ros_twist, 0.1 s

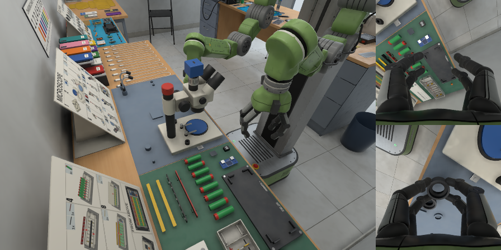R 547 -53 54, 1 1 -100, 87 50 1, 25, tips 20 -20 146, 18 21 146, -18 20 145, -18 -20 146. L 527 343 200, -1 0 -100, -86 50 1, 59, tips 18 38 147, 18 -37 147, -18 -38 147, -18 38 147. Base. Camera 892 616 614, -31 -65 -70, -90 43 0

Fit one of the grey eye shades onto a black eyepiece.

right_twist: {linear: {x: -0.020, y: 0.002, z: 0.220}, angular: {x: 0.02, y: -0.13, z: 0.17}}
right_gripper: {position: 0.010}
right_thumb: {thumb_x: 0.000, thumb_y: 0.000, thumb_z: 0.000}
right_index: {index_x: 0.000, index_y: 0.000, index_z: 0.000}
right_middle: {middle_x: 0.000, middle_y: 0.000, middle_z: 0.000}
right_ring: {ring_x: 0.000, ring_y: 0.000, ring_z: 0.000}
left_twist: {linear: {x: 0.000, y: 0.000, z: 0.000}, angular: {x: 0.00, y: 0.00, z: 0.00}}
left_gripper: {position: 0.059}
left_thumb: {thumb_x: 0.000, thumb_y: 0.000, thumb_z: 0.000}
left_index: {index_x: 0.000, index_y: 0.000, index_z: 0.000}
left_middle: {middle_x: 0.000, middle_y: 0.000, middle_z: 0.000}
left_ring: {ring_x: 0.000, ring_y: 0.000, ring_z: 0.000}
cmd_vel: {linear: {x: 0.000, y: 0.000}, angular: {z: 0.00}}
